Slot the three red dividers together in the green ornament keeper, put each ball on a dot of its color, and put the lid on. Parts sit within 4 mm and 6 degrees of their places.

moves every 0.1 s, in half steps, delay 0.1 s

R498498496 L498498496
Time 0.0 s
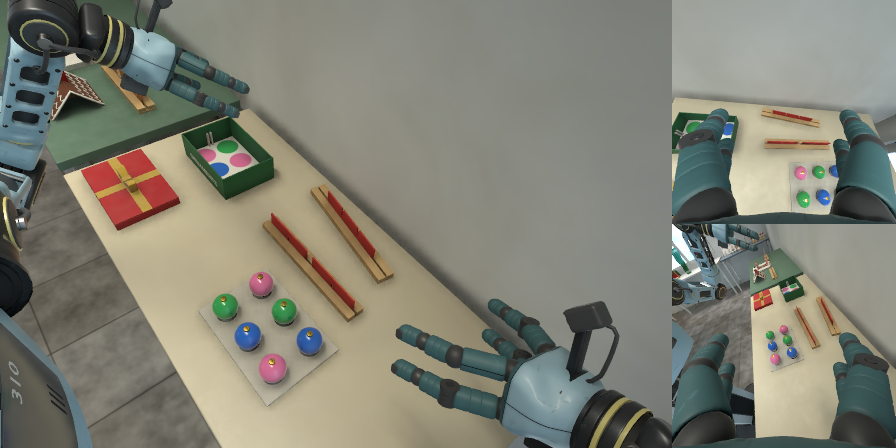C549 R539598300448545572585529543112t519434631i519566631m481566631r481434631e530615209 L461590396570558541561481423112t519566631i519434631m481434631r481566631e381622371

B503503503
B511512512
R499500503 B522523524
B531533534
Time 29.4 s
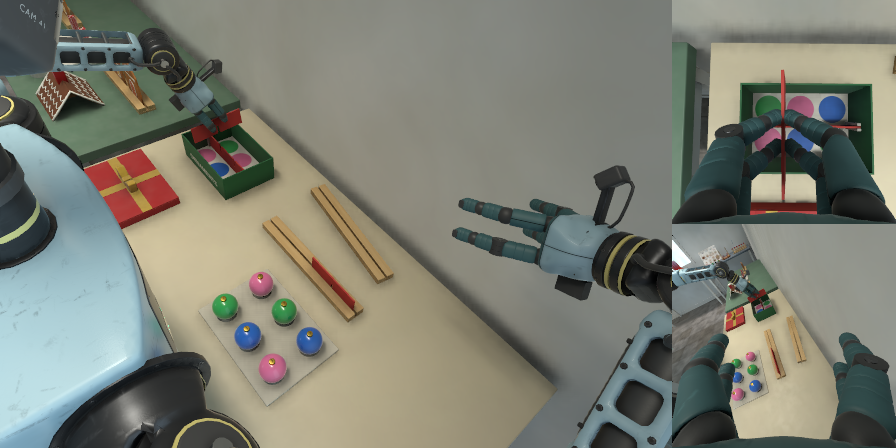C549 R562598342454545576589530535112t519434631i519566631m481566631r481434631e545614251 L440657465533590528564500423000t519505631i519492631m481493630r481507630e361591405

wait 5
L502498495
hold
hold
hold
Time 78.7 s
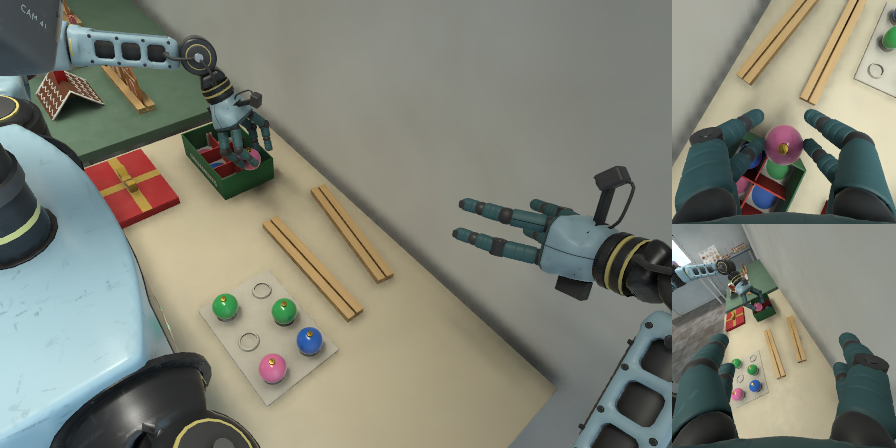C549 R562598342454545577589530535112t519434631i519566631m481566631r481434631e545614250 L467651433545587482463500407041t519529631i519472631m481470631r481529631e372591413

L448504624501458502500
L452510614501464502500m500506498
L457516597503474501500
L466520575503484501500
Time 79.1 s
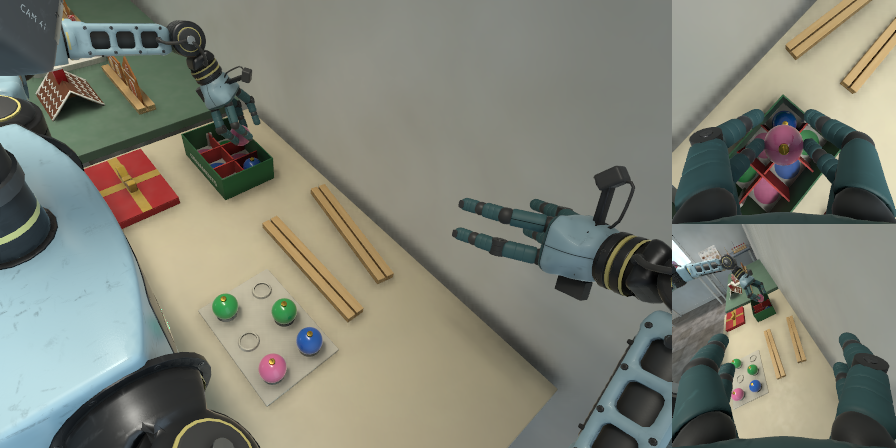C549 R562598342454545577589530535112t519434631i519566631m481566631r481434631e545614250 L460651452547588491483499401041t519529631i519472631m481471631r481530631e372591413

L476524550
L485522528m500507499r500493498
L495514512
hold
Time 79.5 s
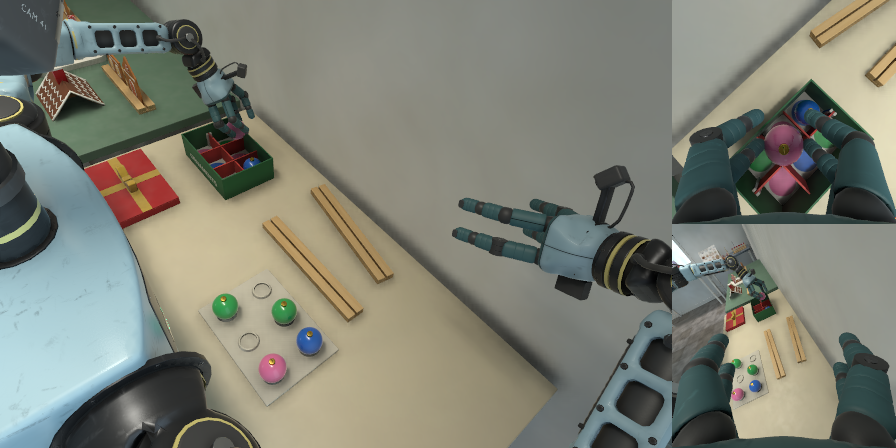C549 R562598342454546577589530535112t519434631i519566631m481566631r481434631e545614250 L455656463548588495490499400041t519529631i519472631m481471631r481529631e374592414

Lr500493499
hold
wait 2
Lm500508500
hold
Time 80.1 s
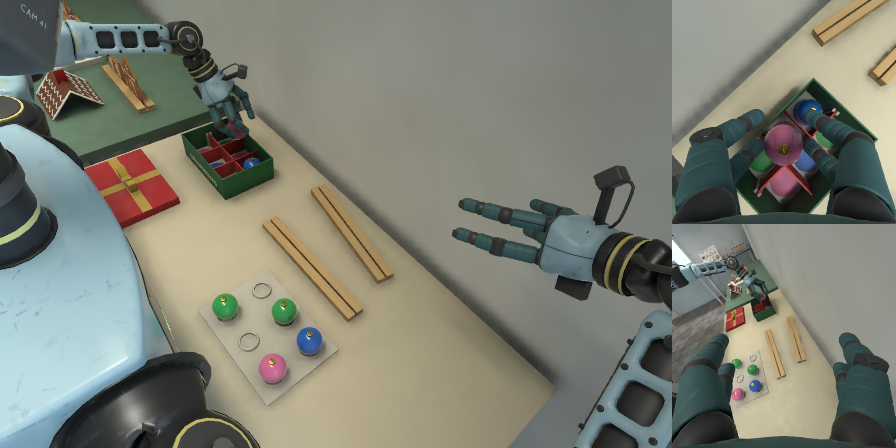C549 R562598342454546577589530535112t519434631i519566631m481566631r481434631e545614250 L455656463548588495490500400041t519529631i519472631m481471631r481529631e374592414

hold
Lr500492499
hold
L498498496
hold
Lm500508498
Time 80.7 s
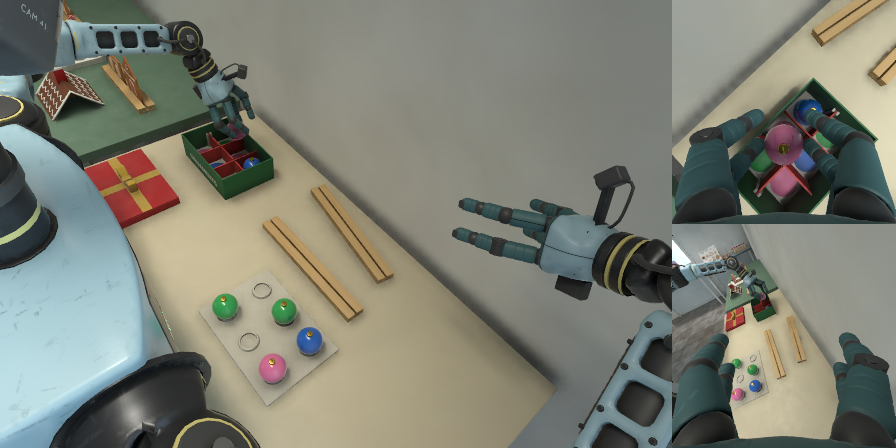C549 R562598342454545577589530535112t519434631i519566631m481566631r481434631e545614250 L455656463548588495490500400041t519529631i519472631m481471632r481529631e374592414

hold
hold
hold
Lm500508498r500491499
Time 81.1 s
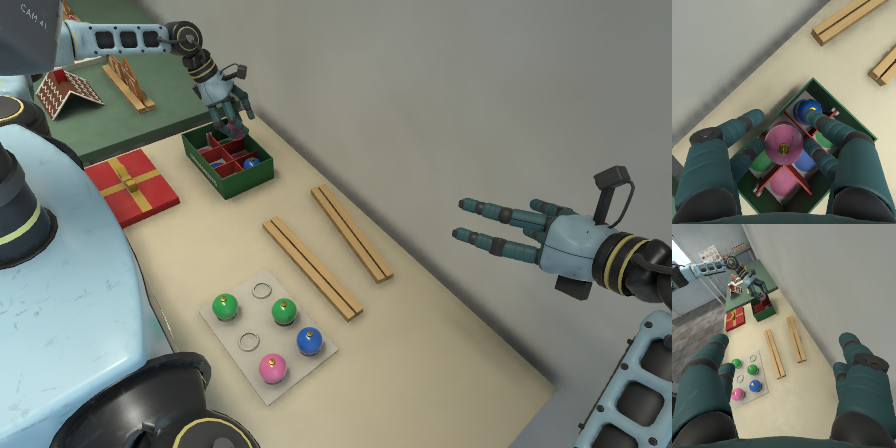C549 R562598342454545577589530535112t519434631i519566631m481566631r481434631e545614250 L455656463548588495490500400041t519529631i519472631m481471631r481529631e374592414

hold
hold
L501514497501500502500
L503532496500500504500r500491498
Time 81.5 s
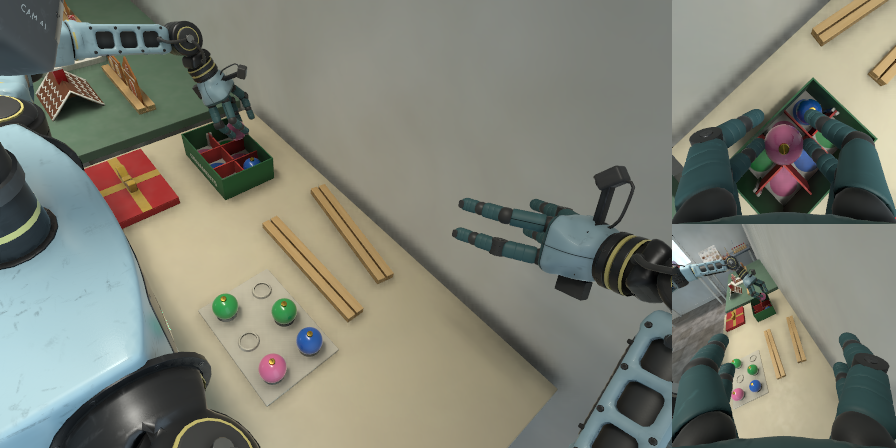C549 R562598342454545577589530535112t519434631i519566631m481566631r481434631e545614250 L455656463548588495490500400041t519529631i519472631m481471631r481529632e374592414

L503550496501500506500
L501556497
L501550497
L499538498
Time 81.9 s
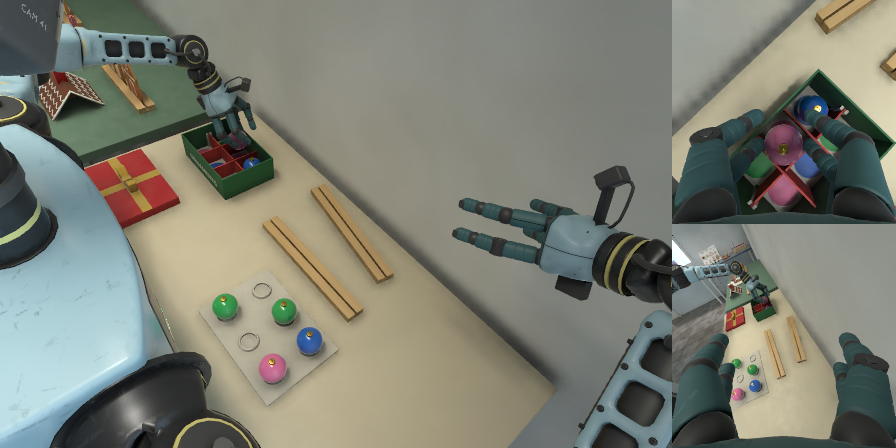C549 R562598342454546577589530535112t519434631i519566631m481566631r481434631e545614250 L456665463545589495490500400041t519529631i519472631m481471631r481529631e376594415

L499522498m500509498
Lr500491498
hold
hold
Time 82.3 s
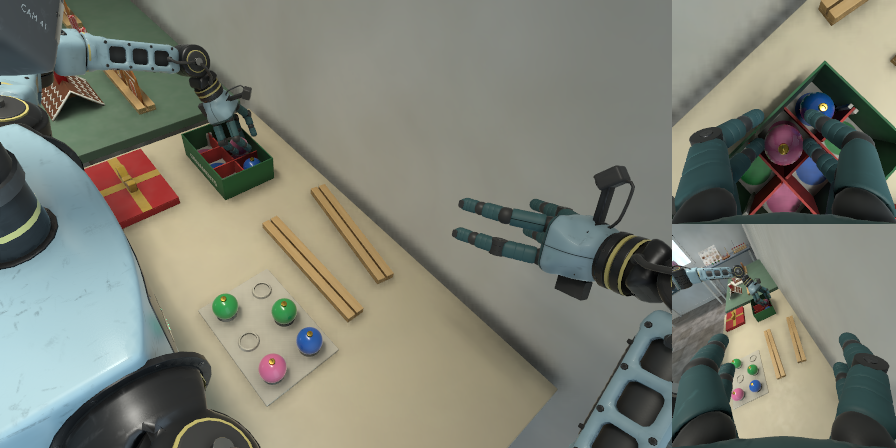C549 R562598342454546577589530535112t519434631i519566631m481566631r481434631e545614250 L456669463545589496490500400041t519529631i519472631m481471631r481529631e378595416

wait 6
Lt500507499i500493500m500502498r500498498
Lm500501498r500500498
Lt500506500m500500499r500501498
Lm500500499r500501499
Lm500499500r500501500
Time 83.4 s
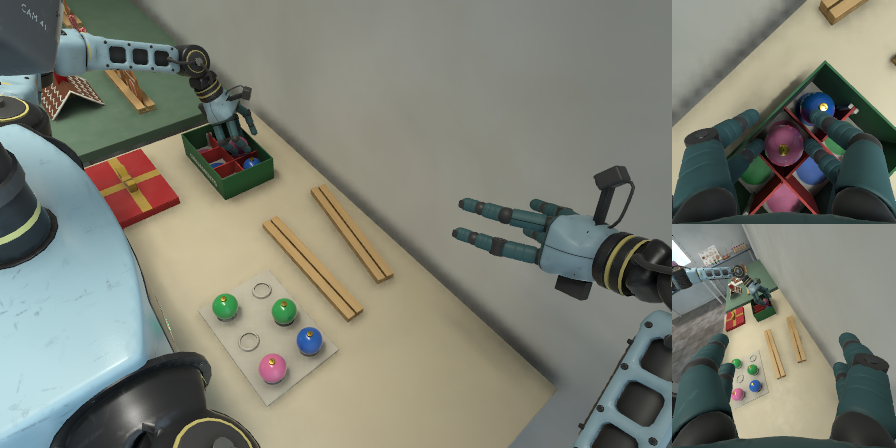C549 R562598342454545577589530535112t519434631i519566631m481566631r481434631e545614250 L456669463545589496490500400053t519535631i519466631m481470630r481530630e378595416

Lm500498500r500502500
L498498496m500496501r500503501
L496494497m500496501r500504501
L495490498
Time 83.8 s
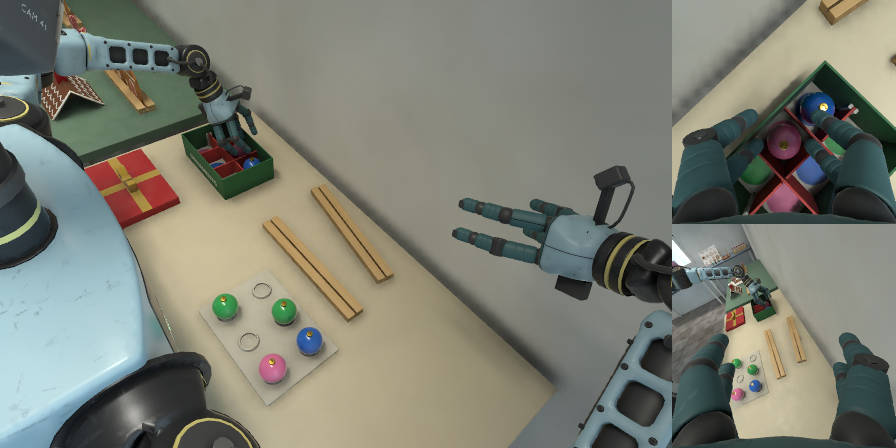C549 R562598342454545577589530535112t519434631i519566631m481566631r481434631e545614250 L456669463545589496490500400055t519536631i519465631m481468630r481532630e378595416

L493486499m500498501r500502501
L490480498
L490474498
L492474497
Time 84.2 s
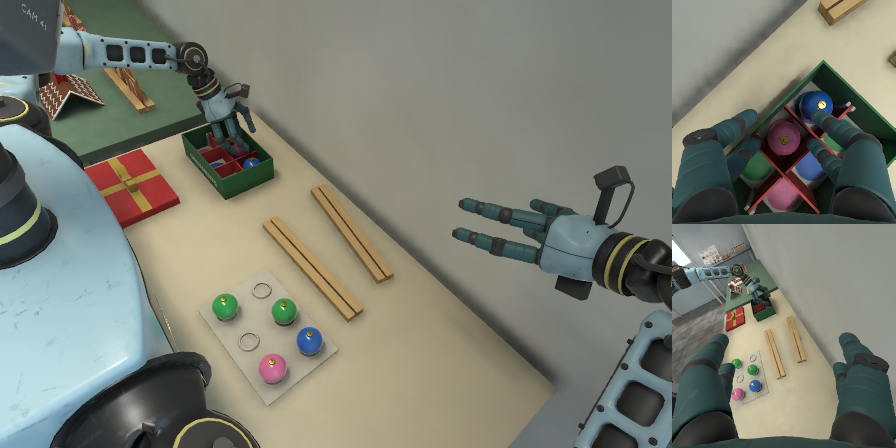C549 R562598342454545577589530535112t519434631i519566631m481566631r481434631e545614250 L455667463545589496490500400055t519536631i519465631m481465631r481535631e376594415

hold
hold
L499498498
hold
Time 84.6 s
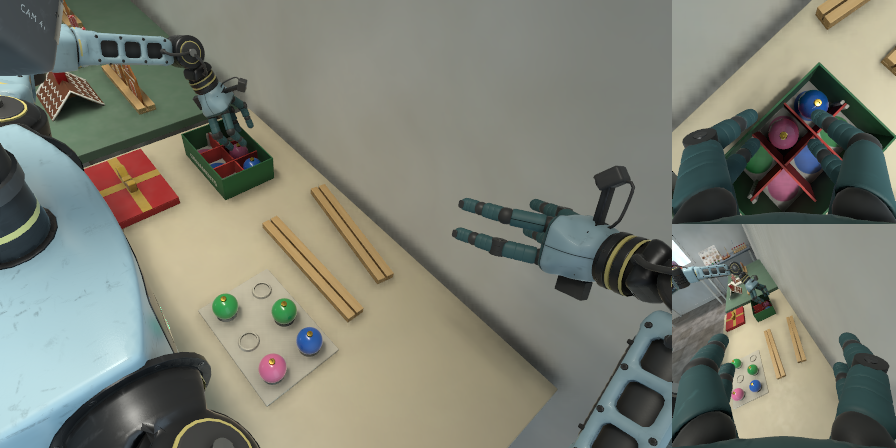C549 R562598342454545577589530535112t519434631i519566631m481566631r481434631e545614250 L454664463545589496490500400055t519536631i519465631m481465631r481536631e375594415

hold
L500482496
L504466489m500499500
L522458473500502500500
L545462455500506500500
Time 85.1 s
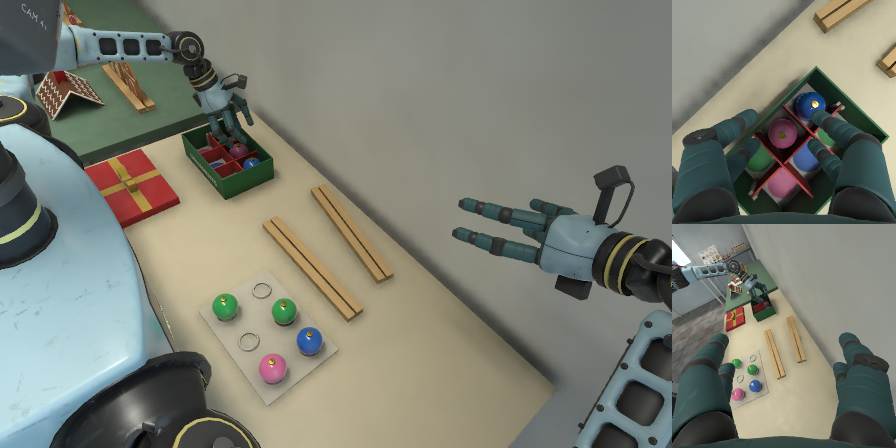C549 R562598342454546576589530535112t519434631i519566631m481566631r481434631e545614250 L454662463545589496490500400055t519536631i519465631m481465631r481535631e375593414

L568474439499516498500
L578484432499528498500
L576492424498536496500
L567496420498542496500
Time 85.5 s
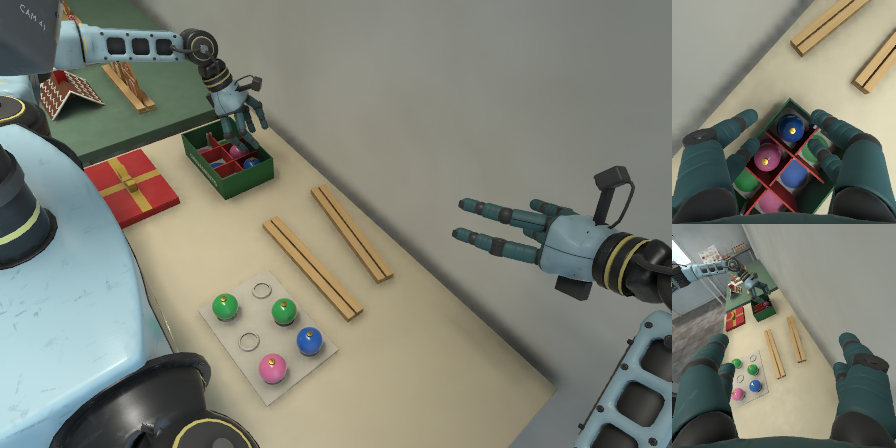C549 R562598342454546577589530535112t519434631i519566631m481566631r481434631e545614250 L465657452545589491480500402055t519536631i519465631m481464631r481535631e377593415

L552498411498544496500
L538498407497546495500
L525498403497546495500
L515498401497546495500e509498504
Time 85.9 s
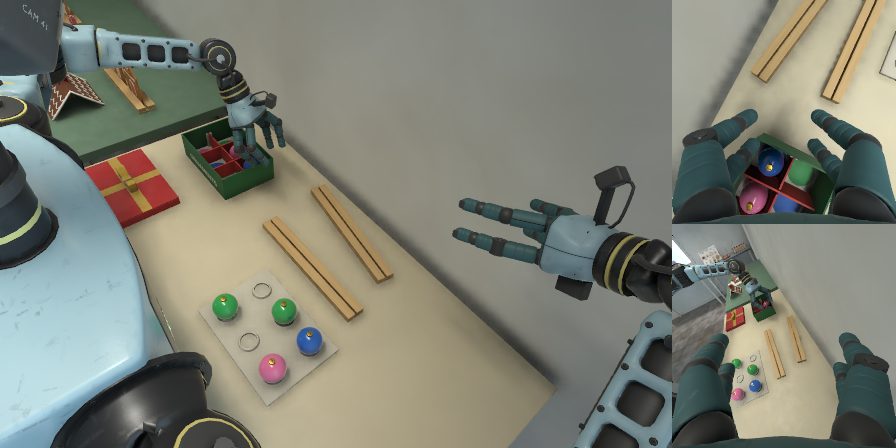C549 R562598342454545577589530535112t519434631i519566631m481566631r481434631e545614250 L474656437543588479455500411055t519536631i519465631m481464631r481535631e381594417

L506500401498546496500e505498502
L499498400496544497500e504494503
L494498398496544497500e503500501
L489498398496546497500
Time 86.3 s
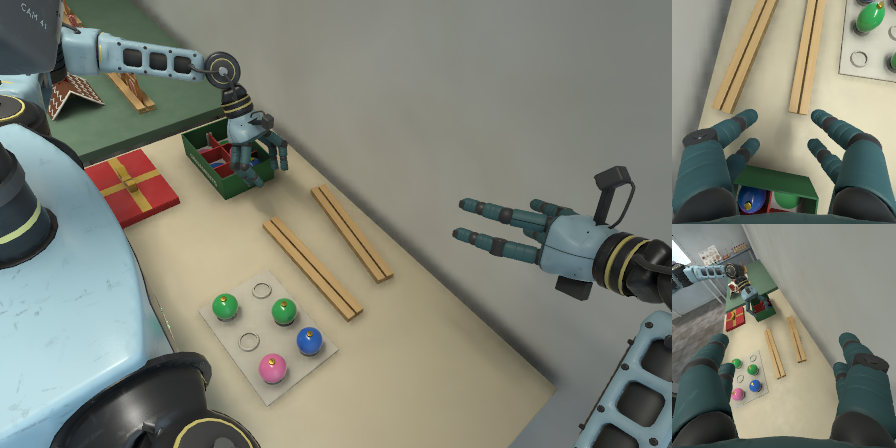C549 R562598342454545577589530535112t519434631i519566631m481566631r481434631e545614250 L475656420537587467433500426055t519536631i519465631m481464631r481535631e382594417

L486500400496546497500
L484500401495546498500
L481500400495546498500
L479498401495546498500
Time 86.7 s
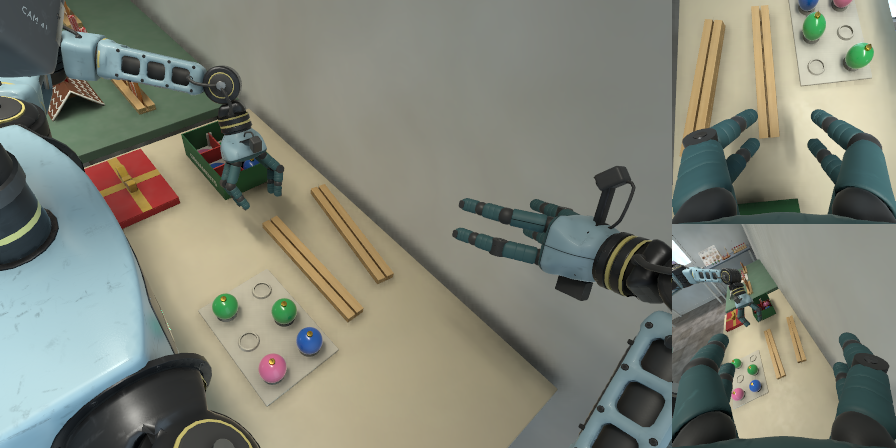C549 R562598342454545576589530535112t519434631i519566631m481566631r481434631e545614250 L472656402528586457415500447055t519536631i519465631m481464631r481535631e382594418

L479498399495546498500
L479498401495544498500
L479500399496546500500
L479502401496544500500
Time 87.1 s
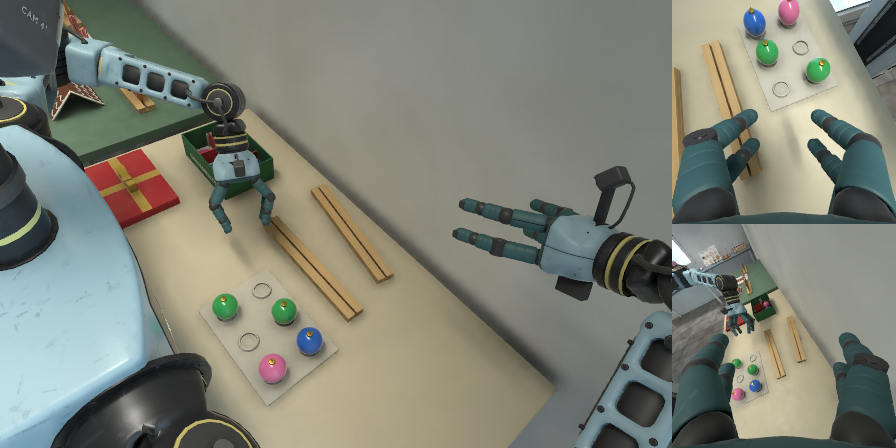C549 R562598342454545577589530535112t519434631i519566631m481566631r481434631e545614250 L468656385516584449404500471055t519536631i519465631m481464631r481535631e384595418

L480506398496544500500
L481510400496540500500e548510512
L482514406496532500500
L484516419497522499500
